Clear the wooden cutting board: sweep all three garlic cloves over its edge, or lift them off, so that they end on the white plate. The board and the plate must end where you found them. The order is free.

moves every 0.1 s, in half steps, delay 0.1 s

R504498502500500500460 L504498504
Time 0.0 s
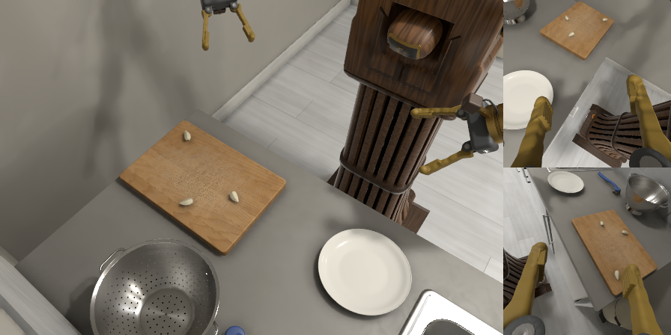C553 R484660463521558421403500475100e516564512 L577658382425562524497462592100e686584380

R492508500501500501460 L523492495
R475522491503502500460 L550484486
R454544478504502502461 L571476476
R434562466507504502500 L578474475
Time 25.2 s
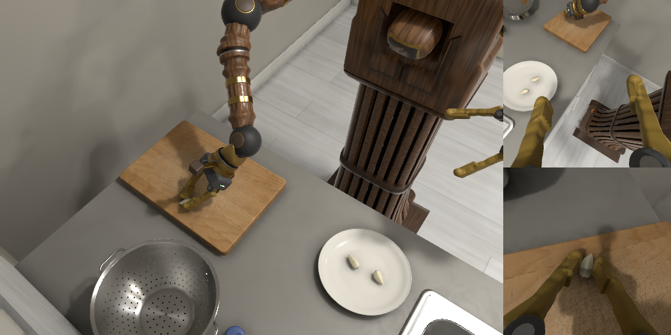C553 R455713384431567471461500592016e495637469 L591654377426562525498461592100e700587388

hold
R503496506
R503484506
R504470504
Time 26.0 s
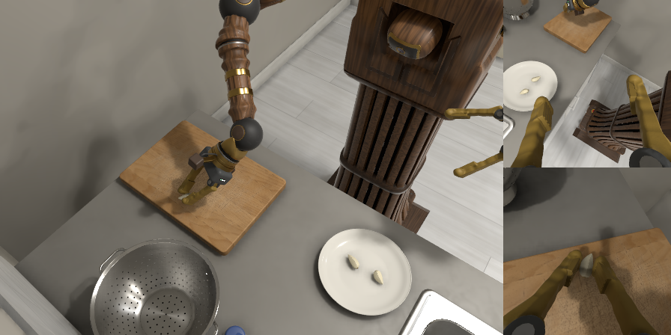C553 R456706383431567471461500592016e494633469 L591654377426562525498461592100e700587388

R518472499
hold
hold
R504498504
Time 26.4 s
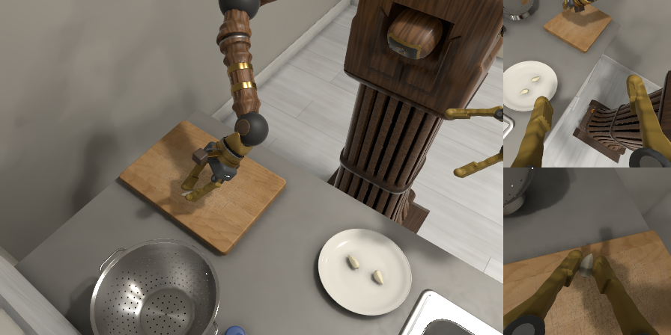C553 R458702382431567471461500592016e494630469 L591654377426562525498461592100e700587388

hold
R507498502
R524498493500496500500
R547498480499490501500
R577496465499480501500
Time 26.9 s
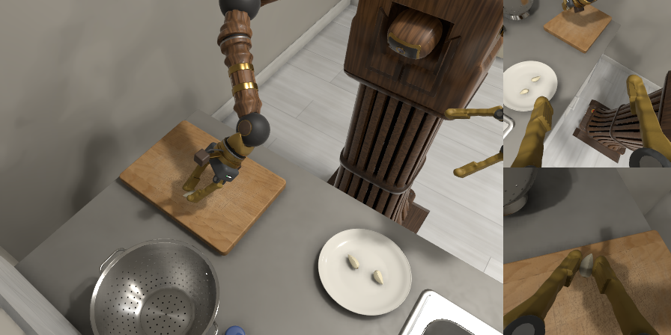C553 R460702381432567470460500592016e494630469 L591654377426562525498461592100e700587388

R596496453501474501500
R610494445501466501500
R616496442500462500500
R619496442500458500500
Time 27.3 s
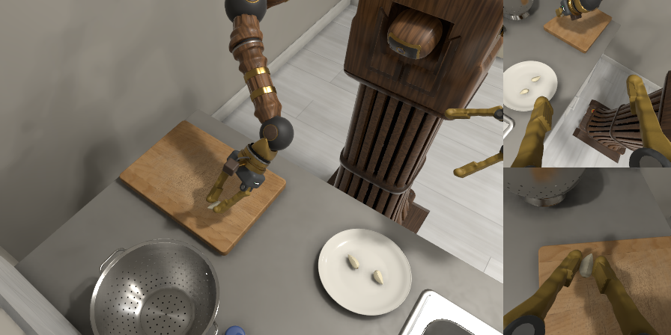C553 R479701371438566457443499582016e499629463 L591654377426562525498461592100e700587388

R619496442500456500500
R617496443500454500500
R616496445499454499500
R613496447499454499500
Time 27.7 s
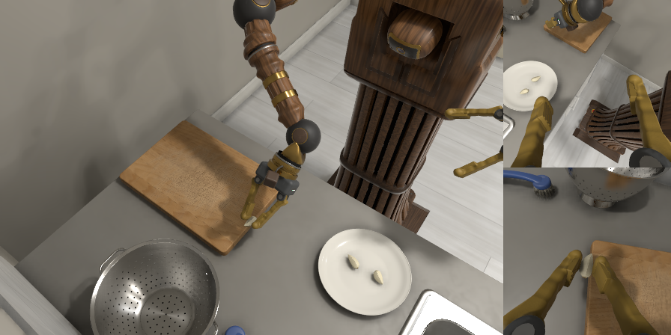C553 R497701361450566444425499566016e502629459 L591654377426562525498461592100e700587388

R612496449499456501500
R613496447499456501500
R614498446500454500500
R617500446500454500500
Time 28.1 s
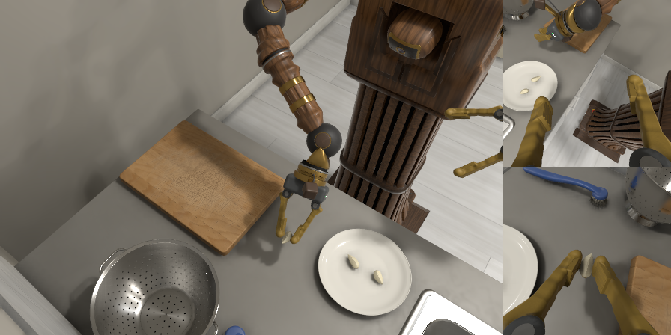C553 R519700349469566431409499541016e510630452 L591654377426562525498461592100e700587388

R619506448500456500500
R617516449500460500500
R613528453500462500500
R594544463500468500500
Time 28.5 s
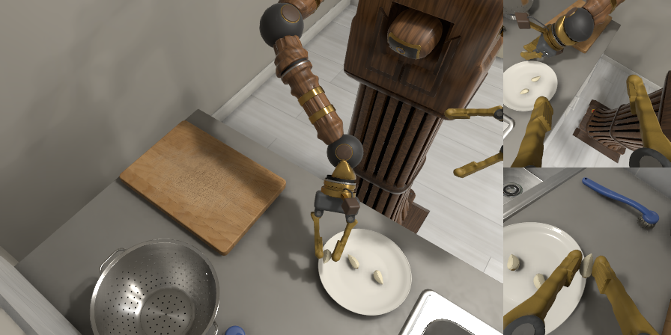C553 R539703339487566426401499516016e520632444 L591654377426562525498461592100e700587388

R573554475500474500500
R548560490500484500500
R528558501500490500500
R514548509
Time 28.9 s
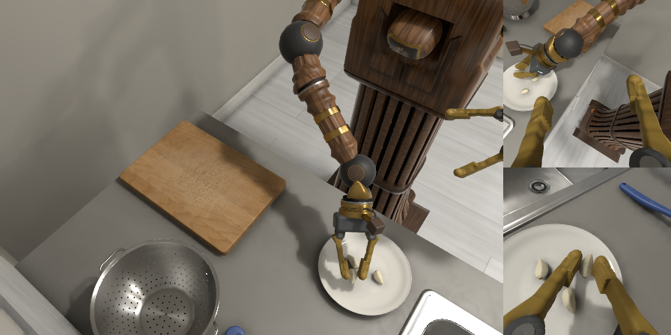C553 R549711334496566425400499504016e527638441 L591654377426562525498461592100e700587388

R507536513
R505524514
R504514516503500500515
hold
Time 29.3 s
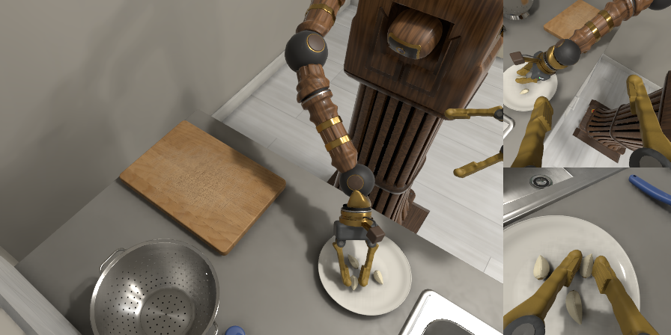C553 R550717333498565424400500503016e530644440 L591654377426562525498461592100e700587388

hold
hold
hold
hold
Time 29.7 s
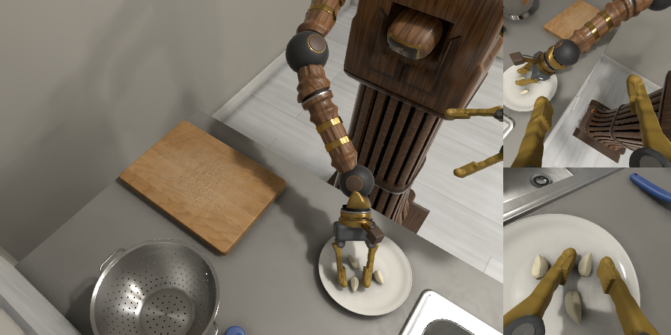C553 R550717333498566425400500503031e531644440 L591654377426562525498461592100e700587388

hold
R502502517
hold
R501502518
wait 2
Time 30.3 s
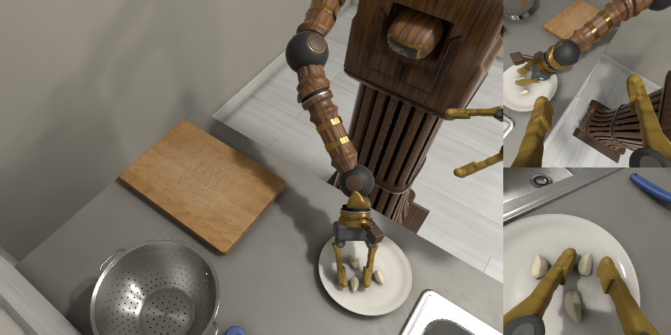C553 R549717333498566425400500503031e530644440 L591654377426562525498461592100e700587388

R502502517
hold
R502500517
R502486517
R502468520501500501540
R504444524501500501540
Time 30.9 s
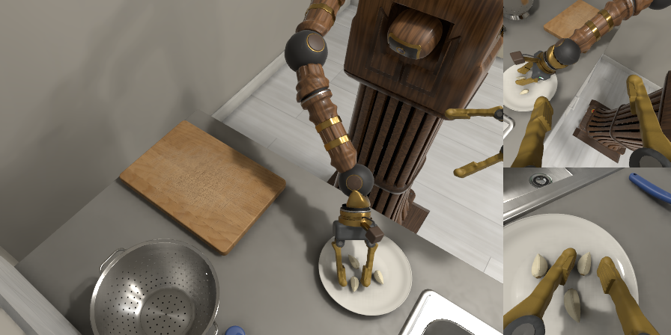C553 R549716333498566425400500503031e530644440 L591654377426562525498461592100e700587388

R506430533501500501540
R505420543500502500540
R506418550500500500540
R504424551500500500540
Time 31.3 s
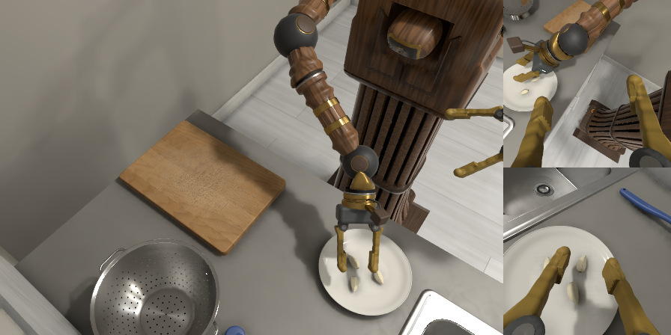C553 R550704337497565424400499503056e524635442 L591654377426562525498461592100e701587388

R503434547500500500534
R503450541
R503462533
R505476523
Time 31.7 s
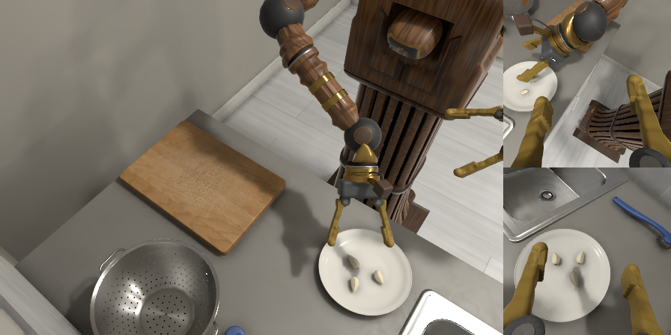C553 R550692344497565424400500503100e517625447 L591654377426562525498461592100e701587388

hold
hold
hold
hold
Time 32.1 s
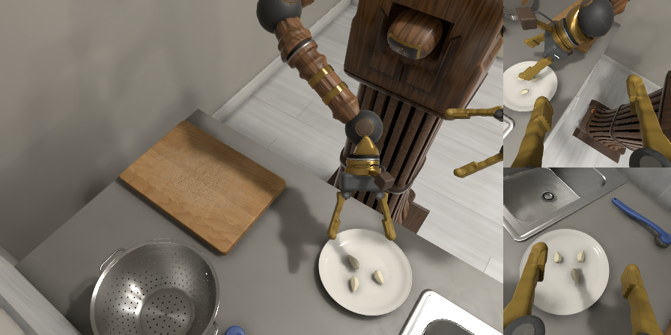C553 R550690346497565424400500503100e515623448 L591654377426562525498461592100e700587388

R501502507
hold
hold
hold
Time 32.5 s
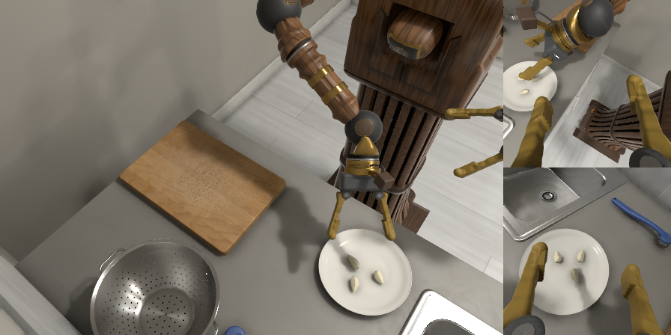C553 R550690346497565424400500503100e515623448 L591654377426562525498461592100e700587388

hold
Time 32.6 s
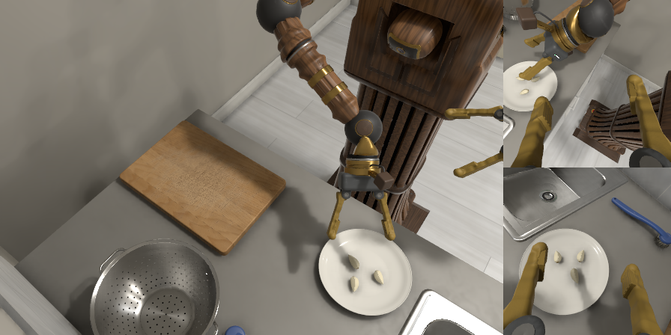C553 R550690346497565424400500503100e515623448 L591654377426562525498461592100e700587388

hold
R503500506
done
